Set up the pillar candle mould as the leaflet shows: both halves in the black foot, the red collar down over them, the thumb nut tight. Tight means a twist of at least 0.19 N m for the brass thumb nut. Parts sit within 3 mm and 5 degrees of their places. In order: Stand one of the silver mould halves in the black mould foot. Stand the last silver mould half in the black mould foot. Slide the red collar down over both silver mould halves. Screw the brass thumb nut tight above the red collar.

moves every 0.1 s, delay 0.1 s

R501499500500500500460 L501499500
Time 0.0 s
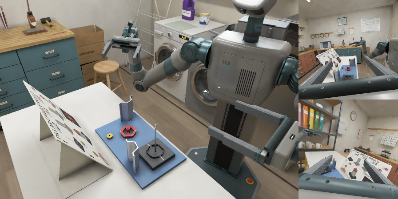C535 R468599472485507401401491514128e493676551 L552594365431507572572495570128e646656340

R503503492502499500460
R504509479505497500460
R506517462509494501460
R508523447513492501460
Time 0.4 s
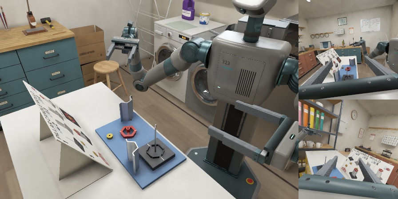C535 R469601469487510401401491512073e492676551 L552594365431507572572495570128e646656339

R512528437516491501469
R517529433518490501500
R523530432519489501500 L502499501
R526529433519488501500
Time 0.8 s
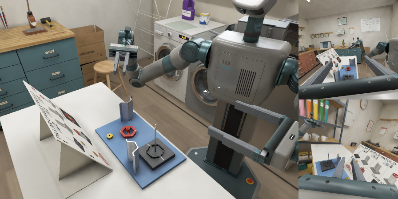C535 R472609450497526403401489501026e485669551 L552594365431507572571495570128e646656339

R525528438519489501500
R521526444518490501500
R517524451516491501500e464447477
R514522454515492500500e468461464
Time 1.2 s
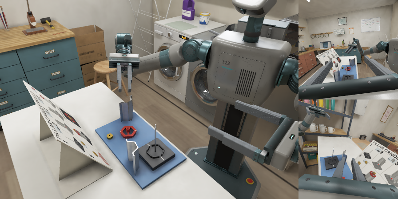C535 R478617430508545411401490486026e473651550 L552594365431507572571495570128e646656339

R512521456514493500500e473480447
R512520456513493500500e478494432
R514522451514492501500e482502417
R517524444516490501500
